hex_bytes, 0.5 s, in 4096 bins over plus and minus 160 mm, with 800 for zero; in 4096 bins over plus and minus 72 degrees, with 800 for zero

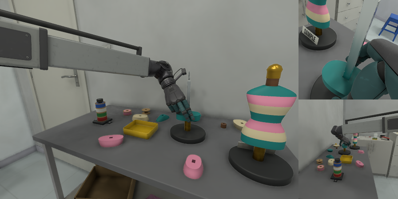R 149 202 519, 45 89 -4, -8 0 -100, 72, tips 15 5 122, 24 93 122, 6 91 123, -8 29 68, -17 31 59. Base. Camera 1094, -1 25 97, 100 4 0

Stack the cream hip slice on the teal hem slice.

7607F76B28008008003278008008007FE7E18078008008007F081D879803810849800800800
